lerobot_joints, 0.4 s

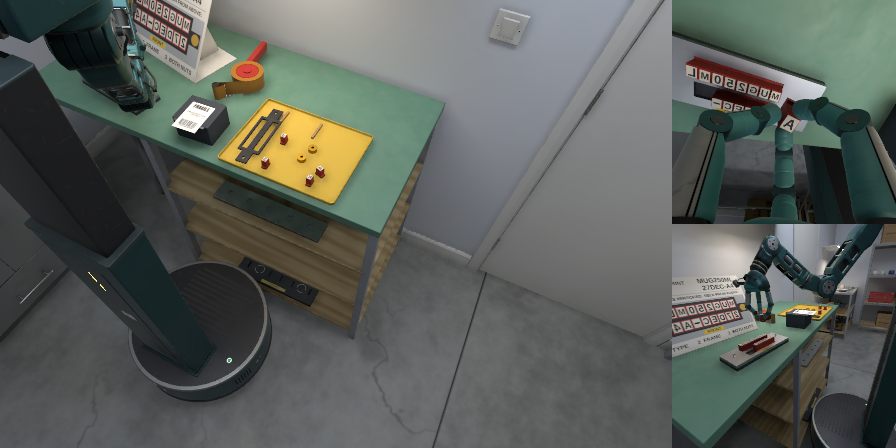R joints -43 30 99 17 -94 160, 410 354 1021, -2 -2 -100, -34 -94 3, 15, tips 0 -12 150, 16 9 153, -15 8 153. Torso joints 756. Base. Camera -354 -683 1836, 52 21 -82, 44 -90 5
{"j1.pos": -43.2, "j2.pos": 30.4, "j3.pos": 99.2, "j4.pos": 16.9, "j5.pos": -94.4, "j6.pos": 159.9, "grip.pos": 10, "thumb_x.pos": 0.0, "thumb_y.pos": -12.0, "thumb_z.pos": 150.5, "index_x.pos": 15.9, "index_y.pos": 9.2, "index_z.pos": 152.8, "middle_x.pos": -14.7, "middle_y.pos": 8.5, "middle_z.pos": 153.0, "t1.pos": 756.5, "forward.pos": 0.0, "left.pos": 0.0, "turn_left.pos": 0.0}

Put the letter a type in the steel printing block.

{"j1.pos": -55.2, "j2.pos": 36.3, "j3.pos": 82.5, "j4.pos": 13.2, "j5.pos": -79.9, "j6.pos": 157.0, "grip.pos": 0, "thumb_x.pos": 0.0, "thumb_y.pos": -12.0, "thumb_z.pos": 150.4, "index_x.pos": 9.8, "index_y.pos": 5.7, "index_z.pos": 150.2, "middle_x.pos": -9.2, "middle_y.pos": 5.3, "middle_z.pos": 150.8, "t1.pos": 756.5, "forward.pos": 0.0, "left.pos": 0.0, "turn_left.pos": 0.0}
